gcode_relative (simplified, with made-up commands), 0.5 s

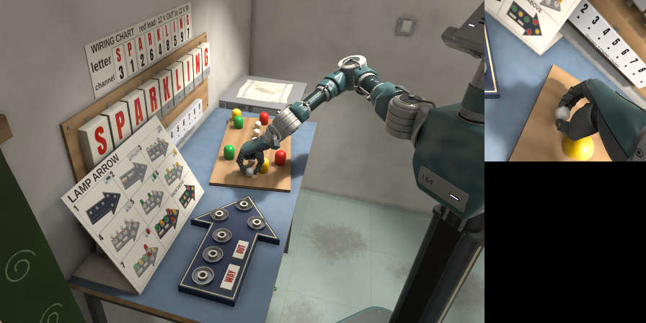R 358 -493 40, 1 0 -100, 78 -62 1, 19, tips 15 31 124, 23 64 125, 7 65 125, -10 40 61, -21 40 55. Base. Camera 840 417 758, -37 -75 -55, -90 43 3

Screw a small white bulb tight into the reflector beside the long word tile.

G91 G1 X7.5 Y8.2 Z34.3 A0.1 B-0.1 C5.6 S3.7
M100 (ring) -0.3 1.2 -3.0
M100 (little) -1.0 1.0 -3.6
